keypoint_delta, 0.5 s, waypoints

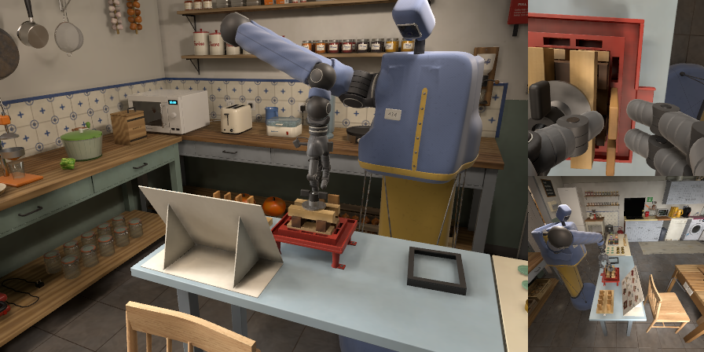R 171 472 1252, 1 100 0, 43 0 90, 20, tips 0 -23 177, 15 19 178, -15 19 178. Base. Camera 1520, -1 33 94, 100 3 0

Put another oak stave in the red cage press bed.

R406511551486500516512500481t500502500i500500500m500500500 B500500500
